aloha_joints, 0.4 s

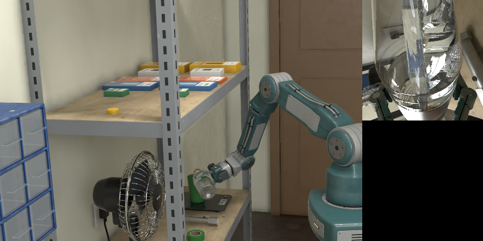R joints 59 63 89 -94 -69 -59, 470 -385 133, 85 39 -35, -33 -12 -94, 57. Camera 497 1683 862, 2 -97 -23, -100 -1 -4
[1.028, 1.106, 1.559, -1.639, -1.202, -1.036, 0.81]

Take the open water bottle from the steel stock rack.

[1.031, 1.105, 1.557, -1.643, -1.211, -1.022, 0.74]
